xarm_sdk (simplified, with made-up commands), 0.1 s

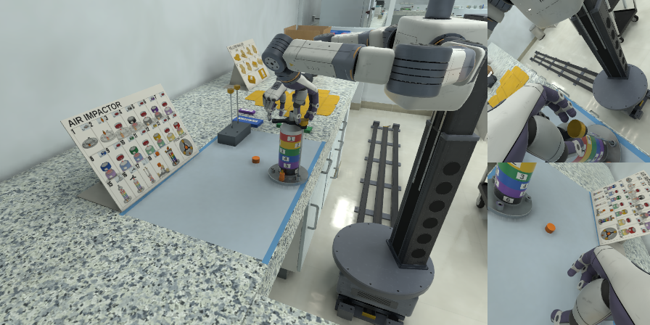R 540 -110 113, 0 0 -100, 66 75 0, 37, tips 15 11 125, 15 82 125, 6 44 74, -10 40 66, -21 39 60. L 470 226 236, 0 0 -100, 72 70 0, 32, tips 15 -23 124, 24 -70 125, 7 -70 125, -10 -41 64, -22 -40 59. Base. Camera 594 1094 567, 6 -87 -49, -100 -6 0
right.set_servo_cartesian([540.1, -109.8, 113.1, 179.8, -0.2, 138.9])
right.set_gripper_position(326)
right.move_thumb(14.6, 11.2, 124.6)
right.move_index(14.6, 82.3, 125.3)
right.move_middle(6.2, 43.7, 74.2)
right.move_ring(-10.0, 40.3, 65.9)
right.move_little(-21.1, 39.4, 59.8)
left.set_servo_cartesian([469.9, 225.7, 236.2, -179.8, 0.0, 134.1])
left.set_gripper_position(285)
left.move_thumb(15.4, -23.2, 124.5)
left.move_index(23.7, -70.4, 125.3)
left.move_middle(6.6, -70.3, 125.4)
left.move_ring(-10.0, -41.3, 64.5)
left.move_little(-22.0, -39.6, 58.6)
base.move(0.0, 0.0, 0.0)

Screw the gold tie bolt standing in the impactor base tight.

right.set_servo_cartesian([539.7, -109.4, 113.6, 179.8, -0.1, 138.9])
right.set_gripper_position(325)
right.move_thumb(14.6, 11.3, 124.6)
right.move_index(14.7, 82.3, 125.3)
right.move_middle(6.2, 43.7, 74.3)
right.move_ring(-10.0, 40.2, 65.4)
right.move_little(-21.7, 39.5, 59.4)
left.set_servo_cartesian([469.2, 226.3, 236.4, -179.8, 0.0, 134.0])
left.set_gripper_position(284)
left.move_thumb(15.9, -22.8, 124.5)
left.move_index(23.9, -70.7, 125.5)
left.move_middle(6.6, -70.2, 125.5)
left.move_ring(-10.0, -40.3, 65.4)
left.move_little(-21.8, -39.6, 58.8)
